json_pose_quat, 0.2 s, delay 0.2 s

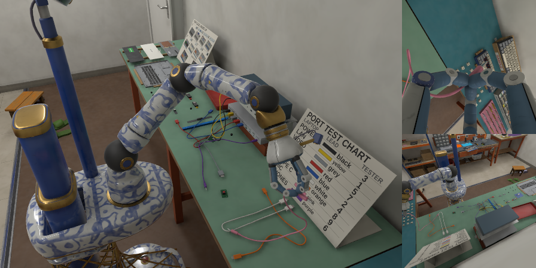R 444 -451 1125, 9 -65 -75, -80 -50 33, 0, tips 0 -8 133, 6 4 130, -7 7 134. Base. Camera 26 -916 1722, 27 77 -57, 94 -35 -3
{"arm": {"position": [0.444, -0.451, 1.125], "rotation": [0.290, 0.843, -0.409, 0.196], "gripper": 0.000, "thumb": [0.000, -0.008, 0.133], "index": [0.006, 0.004, 0.130], "middle": [-0.007, 0.007, 0.134]}, "base": [0.000, 0.000, 0.000]}

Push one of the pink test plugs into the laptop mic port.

{"arm": {"position": [0.444, -0.449, 1.150], "rotation": [0.294, 0.846, -0.393, 0.208], "gripper": 0.004, "thumb": [0.000, 0.007, 0.121], "index": [-0.008, -0.005, 0.118], "middle": [0.011, -0.007, 0.115]}}
